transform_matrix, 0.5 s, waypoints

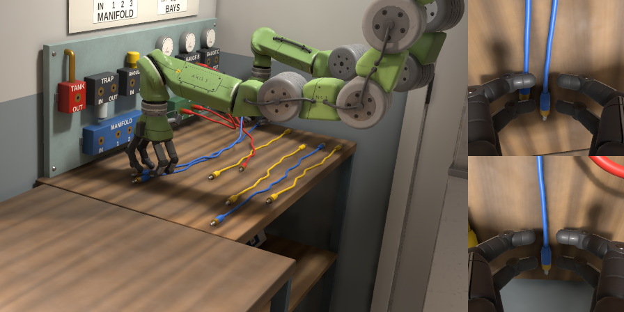R 584 -333 15, 0 0 -100, 100 8 0, 22, tips 19 -19 131, 18 19 130, -18 19 131, -18 -19 130. L 593 245 15, 0 0 -100, -97 23 0, 23, tips 19 19 131, 18 -19 131, -18 -20 131, -18 20 131. Base. Camera -218 1524 589, 40 -86 -32, -89 -45 9
right matrix: -0.081 0.997 -0.005 0.584 0.997 0.081 0.001 -0.333 0.002 -0.005 -1.000 0.015; gripper: 0.022; thumb: 0.019 -0.019 0.131; index: 0.018 0.019 0.130; middle: -0.018 0.019 0.131; ring: -0.018 -0.019 0.130
left matrix: -0.233 -0.972 -0.004 0.593 -0.972 0.233 -0.003 0.245 0.004 0.004 -1.000 0.015; gripper: 0.023; thumb: 0.019 0.019 0.131; index: 0.018 -0.019 0.131; middle: -0.018 -0.020 0.131; ring: -0.018 0.020 0.131
base: 0.000 0.000 0.000

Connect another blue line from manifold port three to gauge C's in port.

right matrix: -0.090 0.996 0.001 0.583 0.996 0.090 0.000 -0.333 0.000 0.001 -1.000 -0.005; thumb: 0.019 -0.020 0.130; middle: -0.018 0.020 0.130
left matrix: -0.242 -0.970 0.003 0.569 -0.970 0.242 -0.001 0.253 0.000 -0.003 -1.000 0.007; thumb: 0.018 0.020 0.131; index: 0.018 -0.020 0.131
